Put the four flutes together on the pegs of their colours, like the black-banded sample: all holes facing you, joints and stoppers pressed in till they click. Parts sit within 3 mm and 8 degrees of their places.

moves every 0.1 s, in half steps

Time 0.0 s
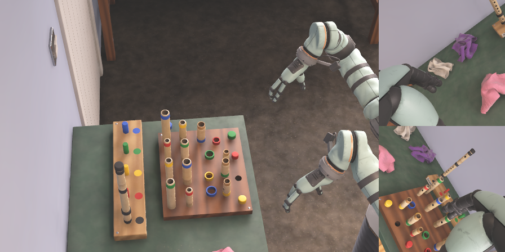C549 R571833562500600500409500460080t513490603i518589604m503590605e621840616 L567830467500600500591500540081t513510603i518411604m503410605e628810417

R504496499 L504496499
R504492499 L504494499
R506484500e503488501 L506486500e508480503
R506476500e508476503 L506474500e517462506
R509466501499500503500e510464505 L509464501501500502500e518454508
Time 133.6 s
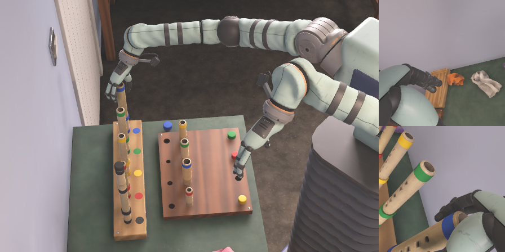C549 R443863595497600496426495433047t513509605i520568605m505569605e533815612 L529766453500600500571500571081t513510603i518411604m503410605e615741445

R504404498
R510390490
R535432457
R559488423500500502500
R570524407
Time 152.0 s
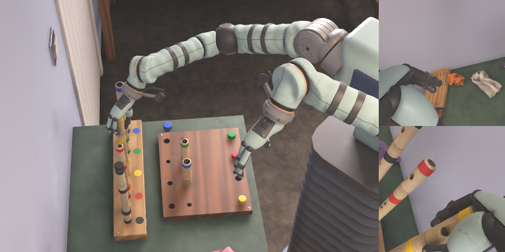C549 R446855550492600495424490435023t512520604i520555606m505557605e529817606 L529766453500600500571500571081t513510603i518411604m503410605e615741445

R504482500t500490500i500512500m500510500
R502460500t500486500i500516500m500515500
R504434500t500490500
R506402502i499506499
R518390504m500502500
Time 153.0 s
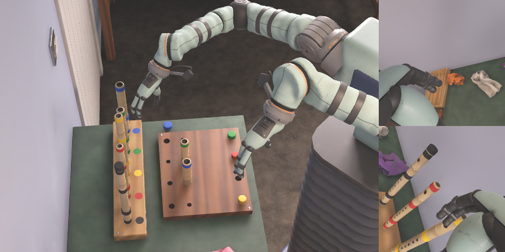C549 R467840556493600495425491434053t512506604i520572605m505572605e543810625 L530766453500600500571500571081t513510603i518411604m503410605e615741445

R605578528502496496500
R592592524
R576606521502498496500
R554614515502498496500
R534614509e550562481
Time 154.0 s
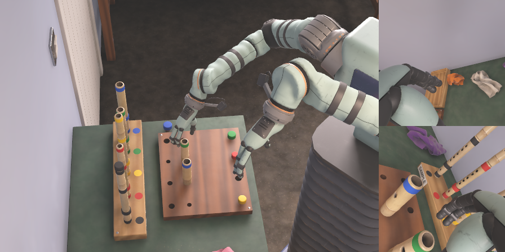C549 R494884564496600496427495432053t512506604i520572605m505572605e569832627 L529766453500600500571500571081t513510603i518411604m503410605e615741445

R504496500
hold
hold
R500496500
R500496498
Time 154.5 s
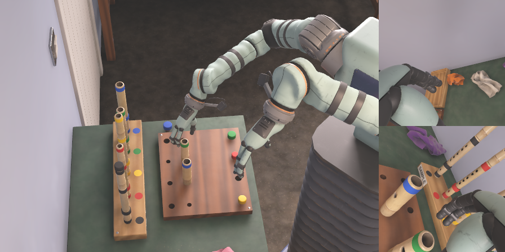C549 R494884564496600496427495432053t512506604i520573605m505572605e569832626 L530766453500600500571500571081t513510603i518411604m503410605e615741445

hold
hold
hold
R502522500t500505500i500494500m500495500
R502550502
R502570500t500505500i500495500m500495500
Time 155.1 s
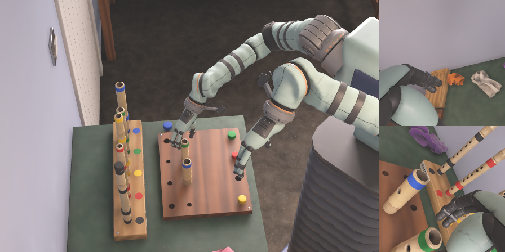C549 R493890564497600496427495432046t512509604i520568605m505569606e569835625 L530766453500600500571500571081t513510603i518411604m503410605e615741445

R504580500t500505500i500495500m500495500
R504564500i500495500m500495500
R504540500t500504500i500495500m500495500
R504518500t500504500i500496500m500495500
Rt500504500i500496500m500495500
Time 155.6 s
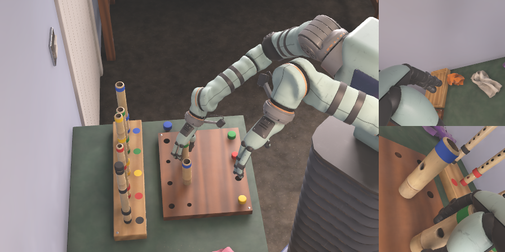C549 R493905564496600496427494432033t513515604i520561605m505562606e570840620 L530766453500600500571500571081t513510603i518411604m503410605e615741445

R504502502502500500500t500504500i500496500m500494500
Rt500504500i500496500m500494500
Rt500504500i500496500m500494500
Rt500505500i500496500m500497500
Rt500500499i500496500m500500499
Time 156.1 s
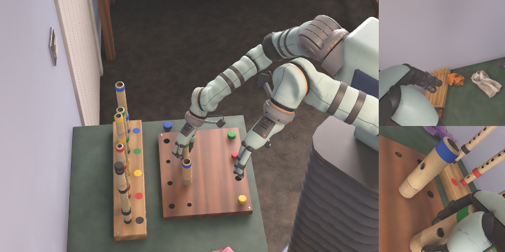C549 R493905564496600496427494432023t513520605i520555605m505555606e570840620 L530766453500600500571500571081t513510603i518411604m503410605e615741445

Rt500502500i501500500m500498499
Rt500507498i500498499m500495498
R502498502t501513497i499496498m500492497
R502476502t501516496i499493498m500491497
R500448500e500488514
R484420502
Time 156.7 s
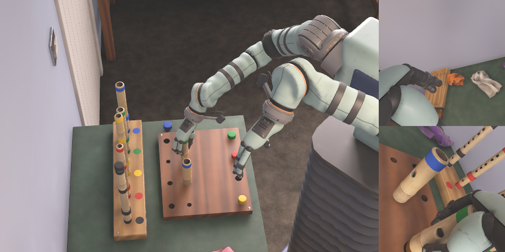C549 R493898564496600496427495432020t513521604i520554605m505554606e570839621 L529766453500600500571500571081t513510603i518411604m503410605e615741445

R464402507
R446398511
R434402513500502500500
R430404511e440452501
R428404511
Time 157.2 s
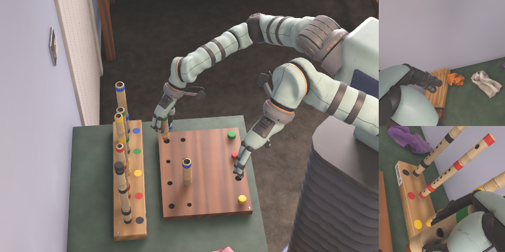C549 R476871567497600497427495432020t513521604i520554605m505554606e556825626 L529766453500600500571500571081t513510603i518411604m503410605e615741445

R430404513
R432402513
R432402513500502502500
R432404513
R432404513
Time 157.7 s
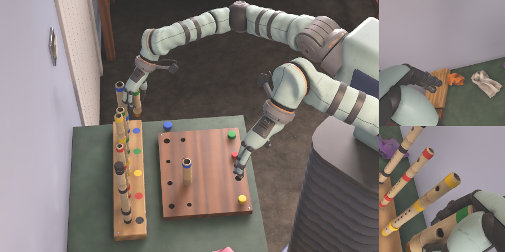C549 R456846571496600496426495433020t513521604i520554605m505554606e540810622 L530766453500600500571500571081t513510603i518411604m503410605e615741445

R434410511
R446440509
R462474507
R482502504
R498518502
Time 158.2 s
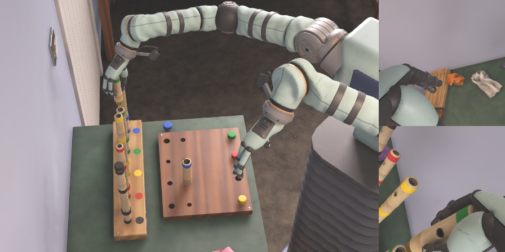C549 R444837573496600496426495433020t513521604i520554605m505554606e530804614 L529766453500600500571500571081t513510603i518411604m503410605e615741445

R504520502
R504514500
hold
R504498500
hold
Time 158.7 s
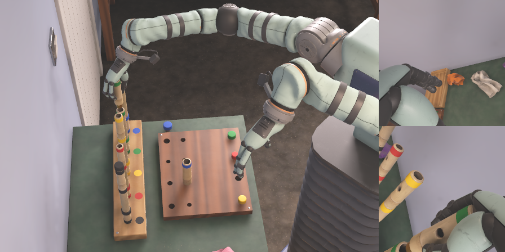C549 R444840573496600497426495433020t513521604i520554605m505554606e530806614 L530766453500600500571500571081t513510603i518411604m503410605e615741445

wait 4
R506496500
hold
hold
hold
R504500500500504500500
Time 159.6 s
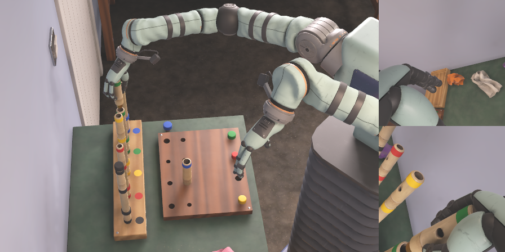C549 R444840573496600497426495433020t513521604i520554605m505554606e531806614 L529766453500600500571500571081t513510603i518411604m503410605e615741445

R506506500500506502500
R506510500500504502500
R504510500t502515496
R504512500
R504514500
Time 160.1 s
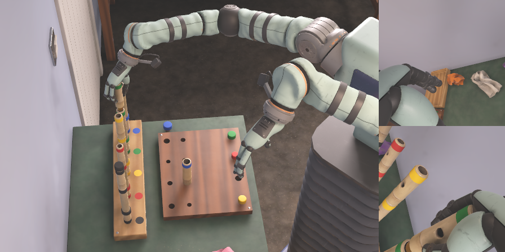C549 R444844573495600497424494435020t513521604i520554605m505554606e532808615 L530766453500600500571500571081t513510603i518411604m503410605e615741445

R504518500
R502520500
R502524502
R500522502
R498524504
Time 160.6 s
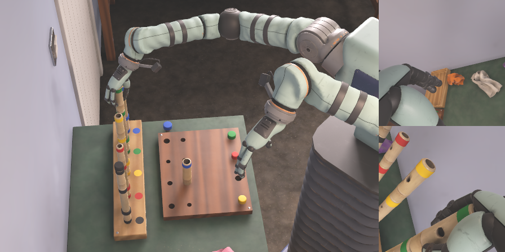C549 R444848573494600496424493435020t513521604i520554605m505554606e532810613 L530765453500600500571500571081t513510603i518411604m503410605e615741445

R498526504
R502510502
R506498500
R504496500
hold
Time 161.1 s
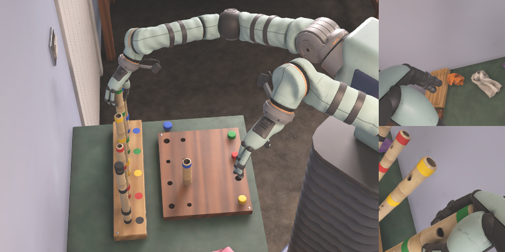C549 R444848573495600496424494435020t514521604i520554605m505554606e532810614 L529766454500600500571500571081t513510603i518411604m503410605e615741445

hold
R506498500500500500500
hold
R504498500t500511497i499496499m500494498
Rt500504499i500499499m500498499
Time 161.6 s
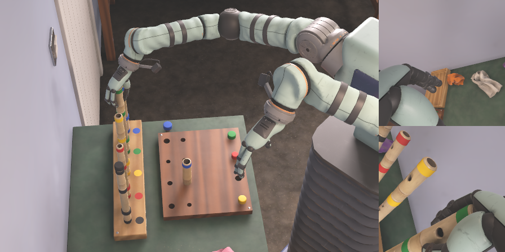C549 R445848573495600496424494435020t514521604i520554605m506554606e532810614 L530766453500600500571500571081t513510603i518411604m503410605e615741445

R502496500t500499500i500501500m500501500
Rt500499500i500501500m500501500
R504496500t500498500i500502500m500501500
Rt500498500i500502500m500502500
R504494500t500495500i500506500m500507499
R504490502t500490500i500511500m500513499
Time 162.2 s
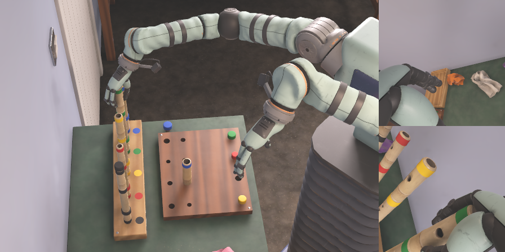C549 R444848573495600496424494435028t513517604i521558605m506558606e532810614 L530766453500600500571500571081t513510603i518411604m503410605e615741445

R504484500t500487500i500515500m500515499
R502464500t500491500m500511500
R502442500
R504414500
R512404496
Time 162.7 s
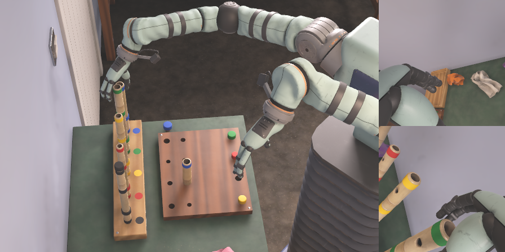C549 R444836573495600496424494435055t513506605i521573605m506573605e531803615 L529766453500600500571500571081t513510603i518411604m503410605e615741445

R540454479e510484518
R567520463
R579558455500498498500
R581572452
R581576452500498498500
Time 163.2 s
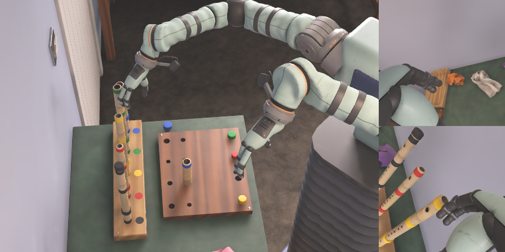C549 R460840563495600497424495435055t513506605i521573605m506574605e538805622 L530766453500600500571500571081t513510603i518411604m503410605e615741445

R581576450500496498500
R581576450
R581574450500498498500e530556499
R583574452500498498500e532562493
R581574452500496498500e532562487
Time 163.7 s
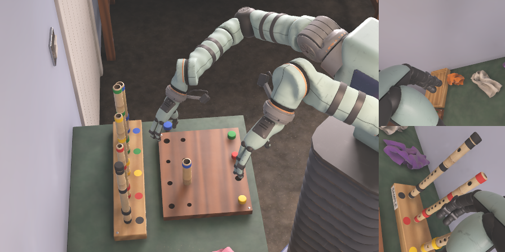C549 R482862550497600498426496433055t513506605i521573605m506574605e547819624 L530766453500600500571500571081t513510603i518411604m503410605e615741445

R575574457e534562483
R565572463e536560479
R540562477e528546481
R516546490e516530486
R506526498e508514492
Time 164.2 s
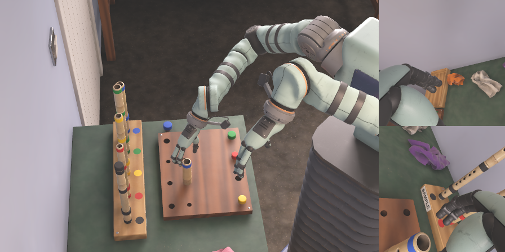C549 R495881542497600498427496432055t513506605i521573605m506574605e555833619 L530766453500600500571500571081t513510603i518411604m503410605e615741445

Re502504498
hold
hold
hold
hold
R502496500
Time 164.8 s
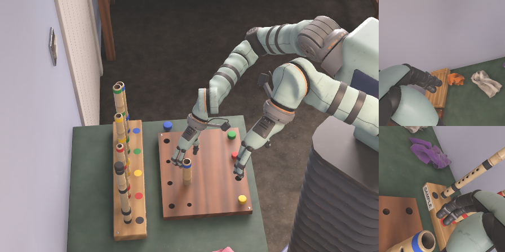C549 R495882542497600498427497432055t513506605i521573605m506574605e555833619 L530766453500600500571500571081t513510603i518411604m503410605e615741445

R500496500
hold
hold
hold
R502522502t500506500i499494500m500495500
R502550502500498500500
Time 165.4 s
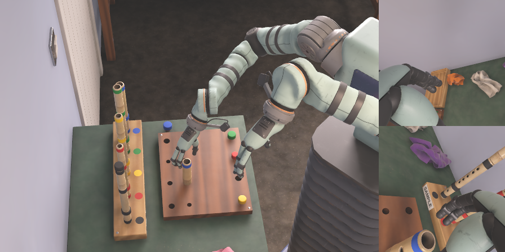C549 R495884542497600498427497432053t513507605i520572605m506573605e556834618 L530766453500600500571500571081t513510603i518411604m503410605e615741445

R502572500i500494500m500495500
R504582500500500500500t499504500i500495500m500495500
R504566500t499504500i500495500m500495500
R504540500t500504500i500495500m500495500
R502518500t500504500i500496500m500495500
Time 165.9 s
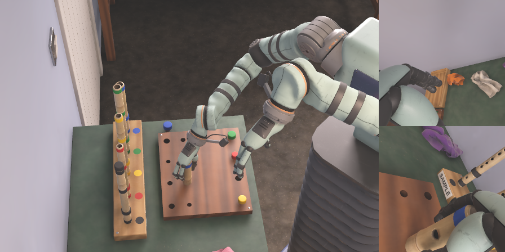C549 R495902542498600497427497432037t513514605i520563605m506564605e559841613 L529766453500600500571500571081t513510603i518411604m503410605e615741445

Rt500504500i500496500m500495500
R504504502t500504500i500496500m500495500
Rt500504500i500496500m500495500
Rt500505500i500496500m500495500
Rt500502500i500496500m500495500
